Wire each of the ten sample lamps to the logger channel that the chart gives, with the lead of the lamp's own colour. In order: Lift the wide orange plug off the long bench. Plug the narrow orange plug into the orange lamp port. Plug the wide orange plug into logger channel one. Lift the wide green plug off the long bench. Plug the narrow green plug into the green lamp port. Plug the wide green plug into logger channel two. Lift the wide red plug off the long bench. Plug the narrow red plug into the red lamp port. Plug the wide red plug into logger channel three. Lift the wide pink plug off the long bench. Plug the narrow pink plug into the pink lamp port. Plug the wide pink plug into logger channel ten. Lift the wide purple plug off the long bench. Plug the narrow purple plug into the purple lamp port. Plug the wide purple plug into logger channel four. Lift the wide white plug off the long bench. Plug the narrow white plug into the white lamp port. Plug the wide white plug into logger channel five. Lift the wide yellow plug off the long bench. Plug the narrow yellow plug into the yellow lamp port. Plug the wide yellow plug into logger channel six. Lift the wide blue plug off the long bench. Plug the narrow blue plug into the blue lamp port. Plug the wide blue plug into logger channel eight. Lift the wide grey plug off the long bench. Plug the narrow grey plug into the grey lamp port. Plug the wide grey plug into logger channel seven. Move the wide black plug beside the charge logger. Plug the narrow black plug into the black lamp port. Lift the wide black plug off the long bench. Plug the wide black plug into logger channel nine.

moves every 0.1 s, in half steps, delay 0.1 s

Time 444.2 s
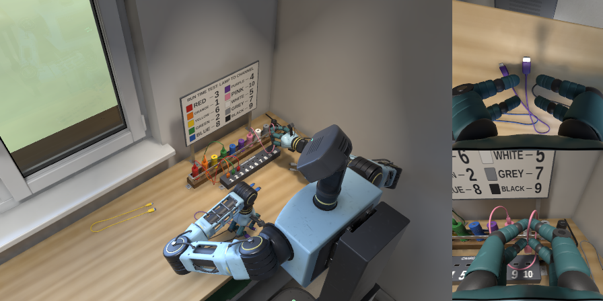C544 R552789571439523576578501563000t518497631i519507632m481508631r481492631e652776491 L514816459500600500432500426020t519518609i519482609m481482609r481518609e461767403

R498440534489508490500
R497448546485510487500
R500454555482512484500
R500460562479514483500
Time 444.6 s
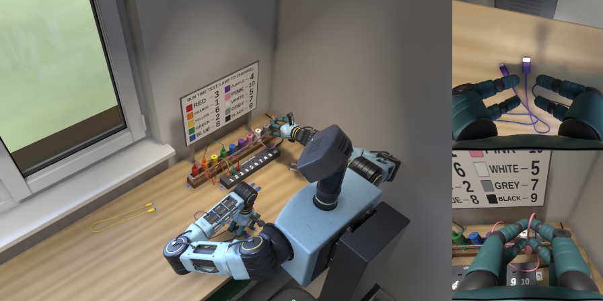C544 R551780576443529576580501560000t518497631i519507632m481508631r481492631e651771498 L514816459500600500432500426020t519518609i519482609m481482609r481518609e461767403

R501464557480512485500
R500470547482512486500
R500478533487508491500
R499484521490506494500
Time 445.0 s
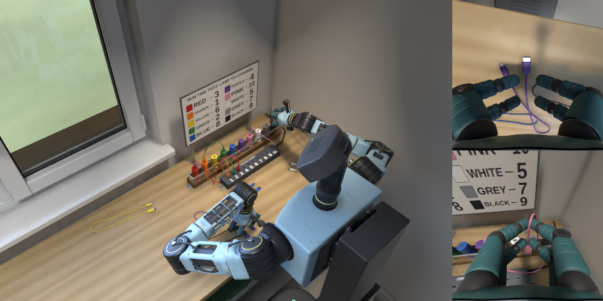C544 R552775585451542576584500554000t518497631i519507632m481508631r481492631e644766507 L514816459500600500432500426020t519518609i519482609m481482609r481518609e461767403

hold
R499494503
hold
hold
